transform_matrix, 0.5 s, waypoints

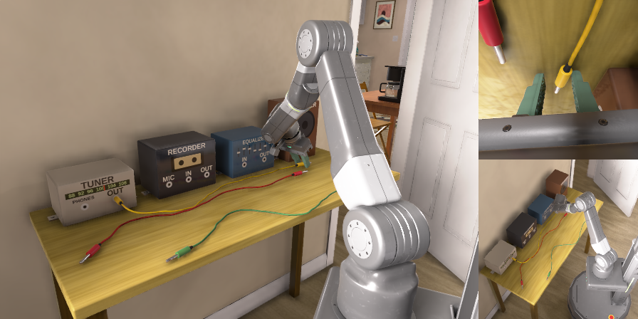R 356 -538 17, -21 -51 -83, 93 -38 0, 32. Camera 75 656 446, 38 -86 -33, -91 -41 1
matrix: 0.315 0.926 -0.209 0.356 0.772 -0.379 -0.511 -0.538 -0.552 0.000 -0.834 0.017; gripper: 0.032

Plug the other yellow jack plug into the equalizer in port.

matrix: 0.309 0.928 -0.207 0.357 0.774 -0.372 -0.513 -0.533 -0.553 -0.001 -0.833 0.026; gripper: 0.000
